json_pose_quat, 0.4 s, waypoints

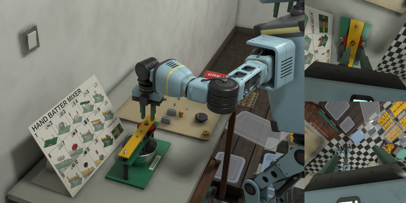R 383 -347 346, 0 0 -100, 0 -100 0, 110. L 272 638 182, 0 0 -100, -88 -47 0, 28. Base. Camera -730 1453 1067, 65 -54 -53, -64 -77 1
{"right": {"position": [0.383, -0.347, 0.346], "rotation": [0.000, -1.000, 0.000, -0.001], "gripper": 0.110}, "left": {"position": [0.272, 0.638, 0.182], "rotation": [0.000, 0.858, -0.513, -0.001], "gripper": 0.028}, "base": [0.000, 0.000, 0.000]}

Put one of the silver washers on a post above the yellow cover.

{"left": {"position": [0.325, 0.503, 0.173], "rotation": [0.000, 0.856, -0.517, -0.001]}}
